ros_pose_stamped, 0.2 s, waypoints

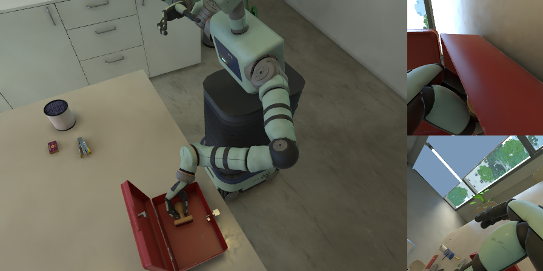R 400 134 505, 3 100 -3, 100 -3 -2, 81, tips 13 -10 103, 18 89 104, 3 90 105. L 577 434 25, 5 70 -71, -100 9 1, 13, tips 13 -22 105, 18 -47 106, 3 -49 105. Camera 677 796 907, -29 -55 -78, -89 47 0
right_pose: {position: {x: 0.3996, y: 0.1341, z: 0.5052}, orientation: {x: -0.520, y: -0.492, z: -0.497, w: 0.491}}
right_gripper: {position: 0.0806}
right_thumb: {thumb_x: 0.0126, thumb_y: -0.0103, thumb_z: 0.1033}
right_index: {index_x: 0.0178, index_y: 0.0890, index_z: 0.1043}
right_middle: {middle_x: 0.0034, middle_y: 0.0896, middle_z: 0.1053}
left_pose: {position: {x: 0.5771, y: 0.4338, z: 0.0255}, orientation: {x: -0.624, y: 0.682, z: 0.261, w: 0.279}}
left_gripper: {position: 0.0132}
left_thumb: {thumb_x: 0.0128, thumb_y: -0.0221, thumb_z: 0.1053}
left_index: {index_x: 0.0184, index_y: -0.0473, index_z: 0.1060}
left_middle: {middle_x: 0.0030, middle_y: -0.0485, middle_z: 0.1052}

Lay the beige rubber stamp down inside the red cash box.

left_pose: {position: {x: 0.5763, y: 0.4333, z: 0.0314}, orientation: {x: -0.624, y: 0.682, z: 0.262, w: 0.279}}
left_gripper: {position: 0.0227}
left_thumb: {thumb_x: 0.0128, thumb_y: -0.0171, thumb_z: 0.1053}
left_index: {index_x: 0.0184, index_y: -0.0543, index_z: 0.1060}
left_middle: {middle_x: 0.0030, middle_y: -0.0555, middle_z: 0.1051}
